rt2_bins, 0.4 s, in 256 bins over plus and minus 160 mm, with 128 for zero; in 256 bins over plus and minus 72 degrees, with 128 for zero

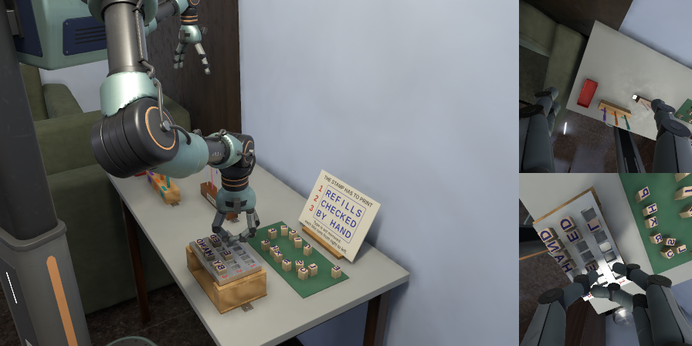R 206 -357 133, 2 1 -100, 72 -69 1, 5, tips 0 -19 146, 12 18 146, -12 -12 128. L 656 237 375, 0 0 -100, 0 -100 0, 126, tips 0 75 145, 12 -74 147, -12 -74 147. Base. Camera -433 -934 733, 70 56 -44, 62 -78 -1

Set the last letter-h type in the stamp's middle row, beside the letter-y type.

0 203 124 107 127 129 132 246 128 128 128 128 128 128 128 128 128 128 128 128 128 128 128 0 128 128 128 128 128 128 128 128 128 128 128 128
